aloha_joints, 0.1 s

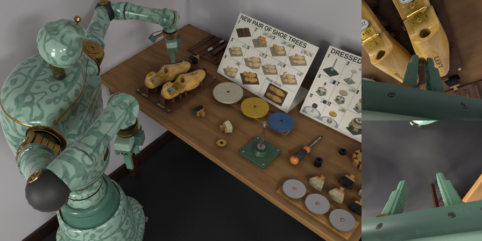R joints 143 49 -107 129 -89 104 -133, 338 -186 1120, -1 0 -100, 7 100 0, 53. L joints 68 99 -61 111 127 -105 59, 351 516 983, 1 -1 -100, -23 97 -1, 14. Torso joints 299. Base. Camera 624 -868 1982, -13 70 -71, 99 13 -6
[1.185, 1.727, -1.056, 1.934, 2.222, -1.836, 1.035, 0.12, 2.502, 0.852, -1.869, 2.260, -1.556, 1.822, -2.329, 0.48, 0.299, 0.000, 0.000, 0.000]

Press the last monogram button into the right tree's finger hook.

[1.155, 1.700, -1.002, 2.041, 2.237, -1.863, 1.346, 0.06, 2.502, 0.853, -1.869, 2.260, -1.556, 1.822, -2.330, 0.48, 0.299, 0.000, 0.000, 0.000]
